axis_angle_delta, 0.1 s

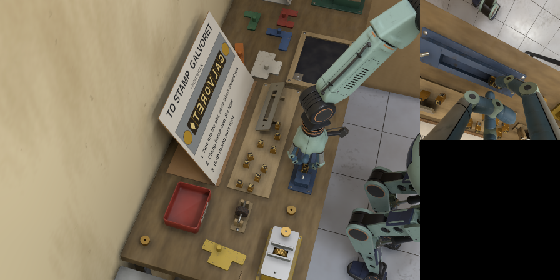R 303 267 56, -1 0 -100, -11 99 0, 28, tips 0 29 103, 17 9 147, -16 10 147. Base. Camera 90 1174 1422, 29 -50 -81, -88 -48 -2

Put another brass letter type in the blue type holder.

position: 2.7 -1.5 1.1; rotation: -0.02 0.01 1.00 2.5; gripper: 2.9; thumb: 0.0 0.0 -0.1; index: 0.0 0.0 0.0; middle: -0.1 0.0 0.0
